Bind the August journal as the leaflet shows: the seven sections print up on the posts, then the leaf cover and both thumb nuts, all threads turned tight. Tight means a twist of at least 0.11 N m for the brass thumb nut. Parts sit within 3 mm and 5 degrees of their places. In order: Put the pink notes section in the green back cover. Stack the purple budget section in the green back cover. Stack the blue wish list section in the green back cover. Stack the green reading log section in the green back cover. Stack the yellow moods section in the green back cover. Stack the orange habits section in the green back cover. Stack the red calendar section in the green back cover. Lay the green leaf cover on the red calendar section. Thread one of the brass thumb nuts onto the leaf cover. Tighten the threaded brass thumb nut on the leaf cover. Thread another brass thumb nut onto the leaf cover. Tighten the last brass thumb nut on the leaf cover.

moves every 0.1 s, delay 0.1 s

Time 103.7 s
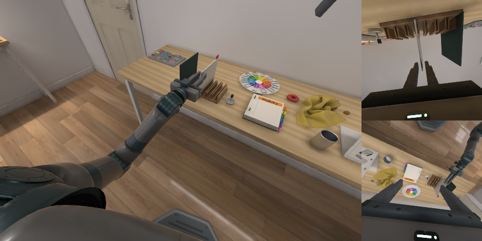C549 R585518335492594532406482529128e640500262 L525588405557501583417500557022e429639312 E519549

L504499506
hold
hold
L500499499500500500478
hold
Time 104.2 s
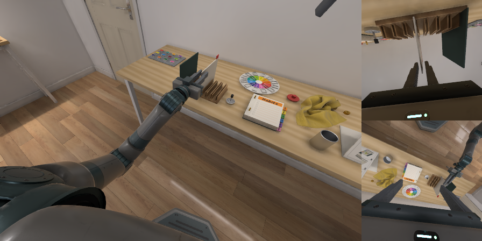C549 R585518335492594532406482529128e640500262 L527588408557501582418500557022e432638314 E519549

hold
hold
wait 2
L499486499
L499472499
L498454498501500499500
